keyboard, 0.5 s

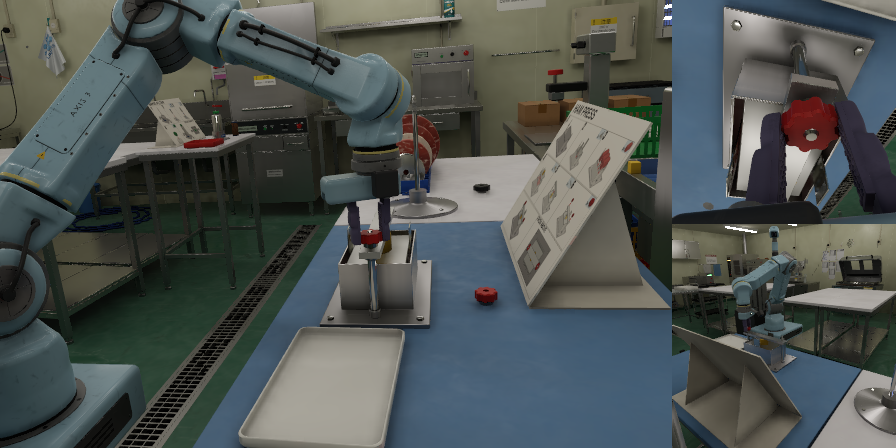R 46 227 762, 0 100 0, -97 0 -24, 30. Camera 364, -2 27 96, 100 8 0

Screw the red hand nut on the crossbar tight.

> a6 s13 e58 x9
